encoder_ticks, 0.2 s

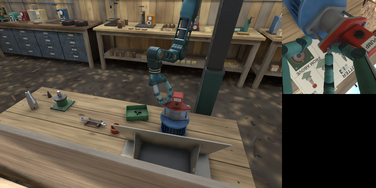R joints -71 11 100 4 -109 -67, 114 409 205, -53 46 -72, -54 47 70, 33, tips 0 -46 153, 12 7 153, -13 7 154. Torso joints 833. Base. Camera 3 1066 692, 29 -78 -56, -94 -34 -1
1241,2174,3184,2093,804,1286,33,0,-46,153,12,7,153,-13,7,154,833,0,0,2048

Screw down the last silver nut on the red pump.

1239,2169,3211,2093,784,1318,25,0,-45,152,7,4,151,-6,4,151,833,0,0,2048
